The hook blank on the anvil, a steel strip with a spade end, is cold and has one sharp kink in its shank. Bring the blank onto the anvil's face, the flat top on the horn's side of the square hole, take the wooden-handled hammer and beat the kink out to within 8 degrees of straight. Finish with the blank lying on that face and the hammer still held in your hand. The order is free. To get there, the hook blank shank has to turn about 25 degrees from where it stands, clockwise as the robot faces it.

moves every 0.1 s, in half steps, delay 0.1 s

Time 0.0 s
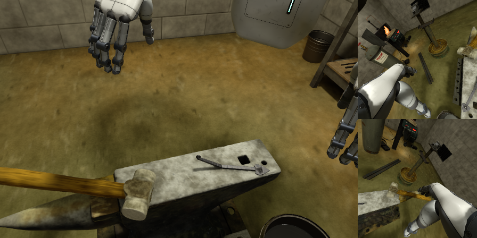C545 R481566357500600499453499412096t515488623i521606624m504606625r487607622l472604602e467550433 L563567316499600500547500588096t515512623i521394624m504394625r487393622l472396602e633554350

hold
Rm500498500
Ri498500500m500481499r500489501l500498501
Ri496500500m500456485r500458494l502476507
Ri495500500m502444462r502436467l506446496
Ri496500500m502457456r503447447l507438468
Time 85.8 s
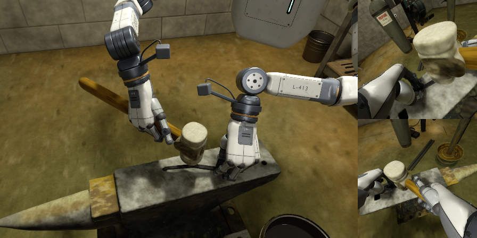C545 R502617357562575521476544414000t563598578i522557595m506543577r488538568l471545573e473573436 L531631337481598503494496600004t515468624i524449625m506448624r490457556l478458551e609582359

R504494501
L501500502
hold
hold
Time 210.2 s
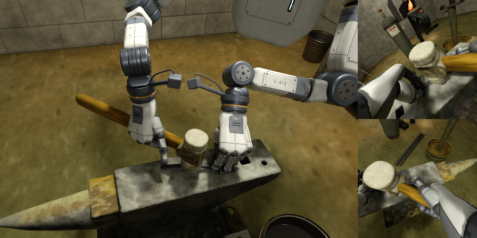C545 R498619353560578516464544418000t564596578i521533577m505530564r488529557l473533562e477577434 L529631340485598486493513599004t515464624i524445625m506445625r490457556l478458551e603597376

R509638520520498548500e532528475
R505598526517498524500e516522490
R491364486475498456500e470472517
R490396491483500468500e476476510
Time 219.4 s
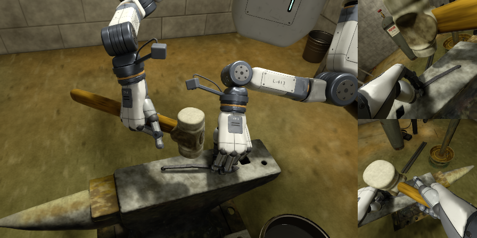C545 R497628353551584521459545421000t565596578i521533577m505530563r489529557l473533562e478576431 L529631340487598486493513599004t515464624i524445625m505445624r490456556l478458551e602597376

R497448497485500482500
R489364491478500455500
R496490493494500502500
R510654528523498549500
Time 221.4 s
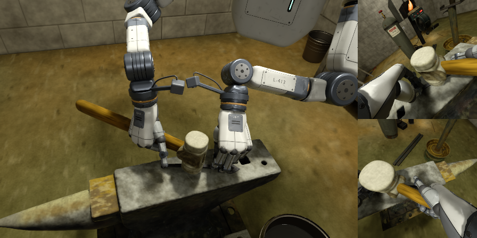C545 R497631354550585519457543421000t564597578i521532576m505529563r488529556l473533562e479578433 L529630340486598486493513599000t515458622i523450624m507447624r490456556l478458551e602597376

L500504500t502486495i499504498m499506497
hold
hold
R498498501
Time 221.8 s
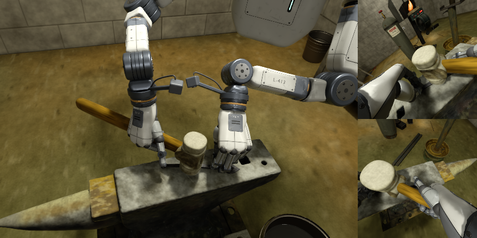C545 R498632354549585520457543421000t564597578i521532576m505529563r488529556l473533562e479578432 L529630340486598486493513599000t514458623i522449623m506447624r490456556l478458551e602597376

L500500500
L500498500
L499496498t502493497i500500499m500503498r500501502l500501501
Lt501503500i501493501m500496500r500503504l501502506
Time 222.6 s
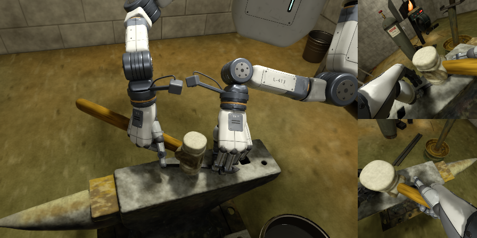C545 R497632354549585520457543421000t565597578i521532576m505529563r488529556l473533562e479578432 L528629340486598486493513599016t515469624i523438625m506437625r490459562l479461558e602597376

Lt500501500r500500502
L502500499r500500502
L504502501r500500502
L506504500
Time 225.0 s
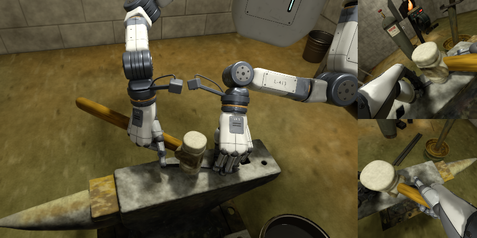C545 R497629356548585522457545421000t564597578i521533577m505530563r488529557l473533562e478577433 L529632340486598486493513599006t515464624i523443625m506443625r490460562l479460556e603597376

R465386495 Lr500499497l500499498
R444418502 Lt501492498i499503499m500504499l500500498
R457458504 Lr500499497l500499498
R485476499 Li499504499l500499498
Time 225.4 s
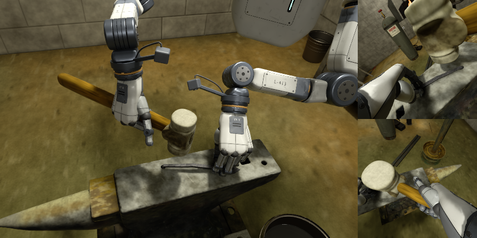C545 R488613356548585522457544421000t564597578i521533576m505530563r488529557l473533562e474570433 L529632340486598486493513599006t515464624i523443625m507443625r490459559l479460553e603597376

Ll500499498
Lt500494498i500503499r499499499
Lt500495499m499502499
Lt500496499i500501500r500499500l500500501
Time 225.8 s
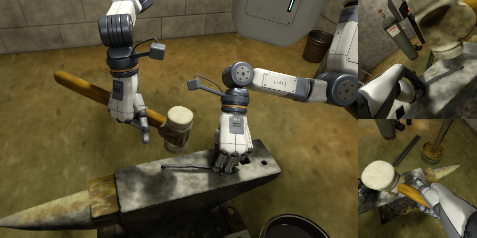C545 R488613356548585522458544421000t564597578i521533577m505530563r488529557l473533562e474570433 L529632340486598486493513599006t515464624i524443625m506443625r490458557l478459552e603597376

R501490497 Lt500497499m500501499r500500502
Ll501501502
R501490497 Lt500498499r500500503l501501502
Lm500502499r500500502l501501502
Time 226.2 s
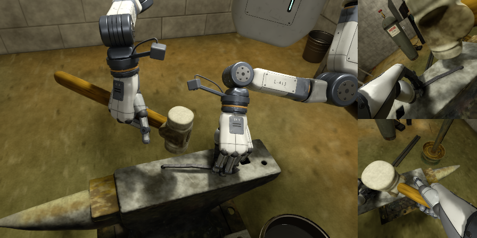C545 R488613356548585522458544421000t564597578i521533577m505530563r488529557l473533562e474570433 L529632340486598486493513599007t515464624i524443625m507442625r490458559l479459554e603597376

R499490498492500494500 Lt500496499i500503499m500503499
Lt501493498i499504498m499504498r500500499l500500499
R518482490485500482500 Lt501491498i499505498m499505498r500499497l500499498
R550468473473500456500
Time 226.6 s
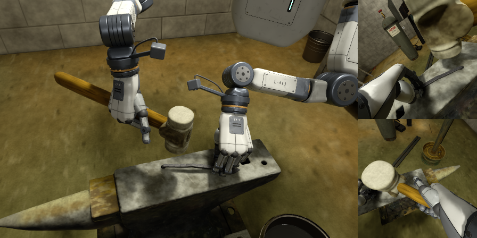C545 R490613355552583519459544420000t564597578i521533577m505530563r488529557l473533562e474571433 L529632340486598486493513599006t515464624i523444625m506443625r490458559l478459554e603597376

R558530478480500473500 Lt501489497l500499498
R536664513512500530500e535548486 Lt501490497r500499498
R517680530524500547500e533540480 Lt501493498m500504499
R500476500492500490500e491494503 Lt500494498i500503499m500503499l500500499
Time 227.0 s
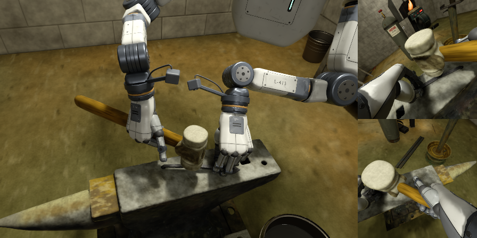C545 R498633353547586520457542420000t565596578i521531574m505529562r488529556l473533562e480578431 L529632340486598486493513599005t515463624i523443625m506442625r490457557l478458552e603597377

R490354489476500453500e467470520 Lt501495498
R495470491490502495500e493494498 Lt501496499i500502499m500502499r500501501l501500500
R509650527523498549500e535534473 Ll501500501
R506586523515498520500e513518489 Lt500494499i499503499m500503499
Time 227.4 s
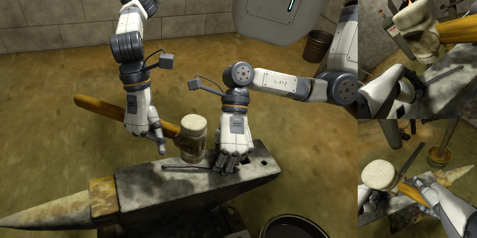C545 R499633354548585521457543421000t565597577i521531575m505529562r488529557l473533562e479578432 L530632340486598486493513599006t515464624i524443625m506442625r490458557l479458552e604597377

R490358482475498456500 Lt501493498i499504499
R487394487483502470500 Lm500504498
R504574507508500531500 Lr499499499
R510656535525498544500 Lt501495499i499503499m500503499r499500500
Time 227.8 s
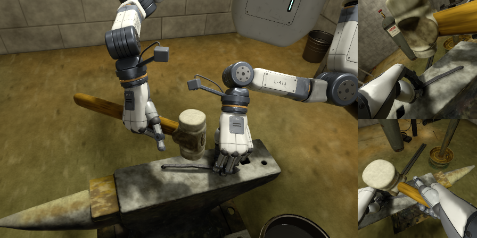C545 R498627353551584518459542419000t565596578i521533577m505530563r489529557l473533562e478577432 L530632340486598486493513599006t515464624i524443625m506442625r490458557l479458552e604597377

R499464498493498485500 Lt500496499
R487352486478500453500 Lt501495499
R494470489492502496500 Lr500500501
R509654527524498551500e533530472 Lt502496499l500501501
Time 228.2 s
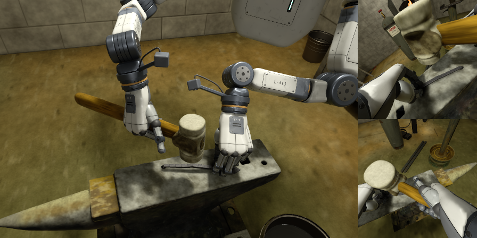C545 R498618351558581513462540417000t565596578i521532576m505530563r488529557l473533562e477575433 L530632340486598486493513599006t515464624i523443625m506442625r490458557l478458552e604597376

R506586523515498520500e512516492 Li500502499m500502499r500500501
R492358482475498456500e468468517 Lt501497499r500501502l501501502
R489396487482500470500
R506578506508498531500 Lt502496499
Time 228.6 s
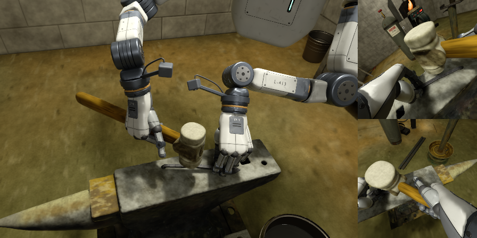C545 R498615350561579511463540416000t565596578i521533576m505530563r489529557l473533562e476574434 L530632340486598486493513599006t515464624i524443625m507442625r490459559l479460554e604597376

R510656535527498544500 Lt501494498i499504499m499504498
R499462498492500484500 Lt501493498i499505499r500499498l500499498
R487354487478500453500 L500504500t502492498
R494470489492500496500 Lt502491498r500499497
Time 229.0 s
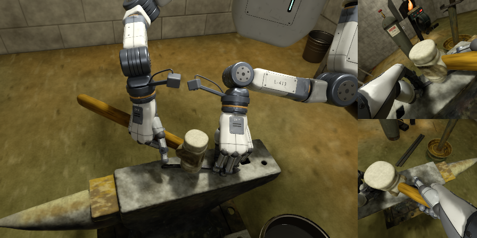C545 R498618352561578514464543417000t564596578i521533577m505530564r489529557l473533562e476575434 L529632340486598486493513599006t515464624i523444625m506442625r490458558l478459553e603597376

R508652525523498549500e532530470 Lt502492498m500504498l500499498
R506584523513498521500e511516490 Lt501493498m500504499r500499498
R490358482475498456500e470468517 Lt501495498i499503498m500503499
R489394487483502470500e477476508 Lt502496499i499503499m500502500r500500501l500500501
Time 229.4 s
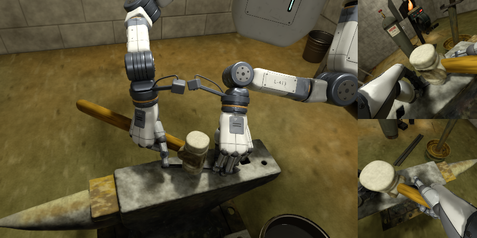C545 R498624354558580518463545419000t564596579i521534578m505530564r489529557l473533562e477576434 L529632340486598486493513599005t514463624i524443625m506442625r490457556l478458551e603597377

R506572504508500529500e516514480 Lt502497499l501501502
R510656535525498544500 Lt501495499i500504499m500503499r500501502
R498464501491498486500 Lt500494499i499505498m500504498r499500500l501500500
R490354489476500453500 Lr500500499
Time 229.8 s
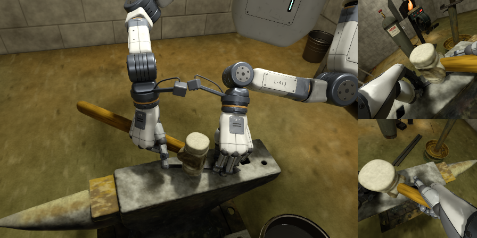C545 R499629355552583520460545420000t565596578i521533577m505530564r488529557l473533561e478577433 L529632340486598486493513599006t515464624i524443625m506442626r490458558l479459553e603597377

R496470489492502496500 Lt501495499
R508652525523498549500 Lt501496499i500503499m500502499
R504586524515498520500 Lt500498499i500502499r500500501l500501501
R490358482475498456500e469468515 Lr500501502l500501502
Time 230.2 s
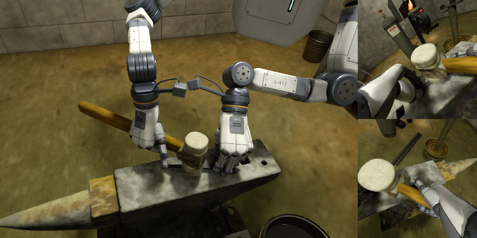C545 R499632354549585520458543420000t565597578i521531575m505529563r488529556l473533562e479578433 L530632340486598486493513599006t515464624i524443625m506442625r490458557l479459552e603597377

R489394485483500470500e475470506 Lr500501503
R506576506508498531500e518514477 Lt502495499i500503499m500503499
R510658535525498544500e530536482 Lt502491498i499505499m500505498r500499500
R499462498490500484500e490494508 Lt501490497i499506498r500499498l500499498
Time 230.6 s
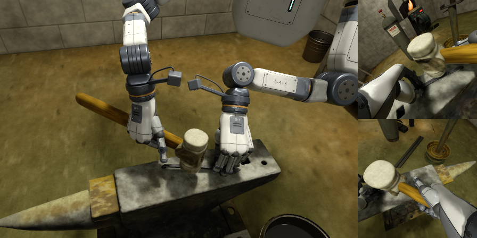C545 R499633353547586520457542420000t566596577i521531575m505529562r488529556l473533562e479577431 L530632340486598486493513599006t515464624i524443625m506442625r490458560l478459554e603597377

R487354487478500453500e468468519
R495472491492502496500 Lt502492498i499504499r500499497
R509654527523498549500 Lt501495499i499503499m499503499l500500499
R504584524513498521500
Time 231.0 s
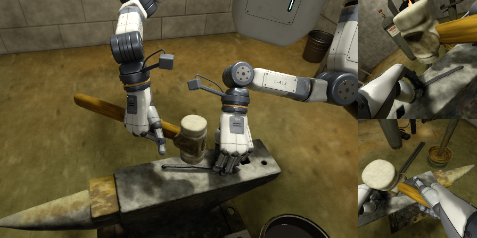C545 R498633354548585521457544421000t565597578i521531575m505529562r488529557l473533562e479578432 L530632340486598486493513599006t515463624i523443625m507442625r490457557l478459552e603597377

R491358480475498456500 Lt501496499m500502499r500501500l501500500
R490394484483502470500 Lt502497499i500502499m500502499r500501502l501500501
R506576506508500529500 Lt502498499l501501502
R493656542531498553500e522524478 Lr500501503l500501502
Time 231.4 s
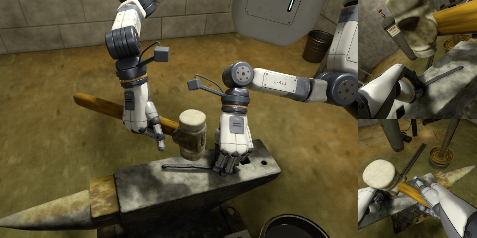C545 R498627353552584518459543419000t565596578i521533577m505530563r489529557l473533562e478577432 L530632340486598486493513599006t516464624i524443625m506442626r490458558l479459553e604597377

R449456524507498515500e474466505 Lt500496499i499504499m500503499l500501502
R422344518495500491500e451436519 Lt501492498i499505499m500505498r499500500l500500501
R453372497487502486500e470456510 Lt502487497i499507498m500507497r499499498l500499499
R493454498e491484499 Lt502488497l501499498
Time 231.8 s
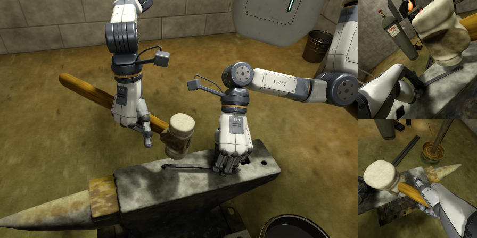C545 R489612356549585519458542420000t565596578i521533577m505530563r489529557l473533562e473569434 L530632340486598486493513599005t515463624i524444625m507443625r490458559l478459554e604597377

Lt502490497i499506498m499506498r500499498
Lt501493498i499504498m499504498r500499498l500499498
R513480489489500485500 Lt501497499i499502499m499502499l500500499
R545468470477502463500 Lt501498499r500500501l500500501
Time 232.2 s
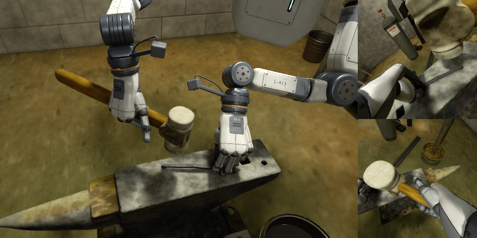C545 R490612356551584520459544420000t564597578i521533577m505530564r489529557l473533562e473569434 L529632340486598486493513599005t515463624i524443625m506442625r490457557l478458552e603597377

R558520472483502476500 Li500502500m500501500r500501502l501501502
R542650505511500528500 Lt501497499i500503499m500503499r500501503l501501502
R518690530526500550500 Lt501494498i499505498m500505498r500501501
R500500506497500497500 Lt501493499r500500499l500500499
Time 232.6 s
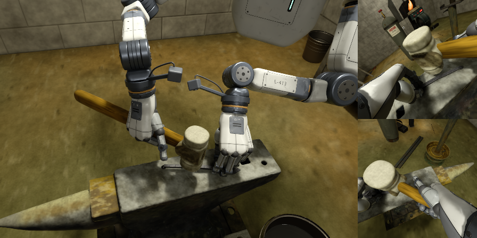C545 R499632353544587522455542421000t565596578i521531574m505529562r488529556l473533562e479577430 L530632340486598486493513599006t515464624i524443625m506442626r490458559l479460554e603597377

R487350487475500451500e465466520 Lt501493498r500499498
R492454488490502491500e489486498 Lt502491498i499505499m500505498r500499498l500499498
R508640523520498548500e532530470 Lt502493498r500499498
R506602530517498524500e516524490 Lm500504498
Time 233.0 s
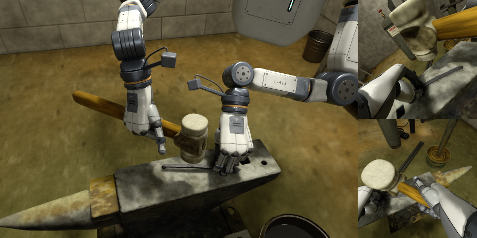C545 R498632354545586523455544422000t565597578i521532575m505529562r488529557l473533562e479576430 L530632340486598486493513599005t515463624i523443625m506443626r490457557l478459552e603597377

R490366484475498458500e470472518 Lt501496499i499504499m500503499
R488396489483500470500e475474513 Lt501497500i500503499m500502499r500500501
R504574507508498529500e519516481 Lt502498500i500502499r500501502l501501502
R508654535525498542500e529536480 Lt500499500i500501499m500501499r500501503l501501503
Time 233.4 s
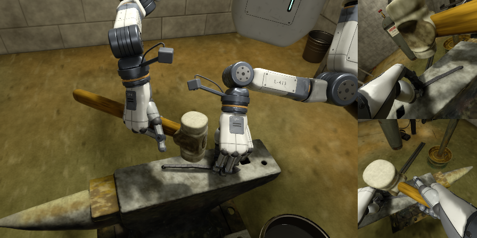C545 R498627353549585520458543420000t565596578i521533577m505530563r489529557l473533562e478575431 L530632340486598486493513599006t516464624i524443626m507442626r490457557l478459552e604597377

R497456499490500482500e487492511 Lr500501504l501501503
R484360491477500457500e467470522 Li500501500l500501503
R494488494494502502500e498496494 Lr500501503
R510656528525498549500e536536469 Lt501497499i499503499m499503499r500501501
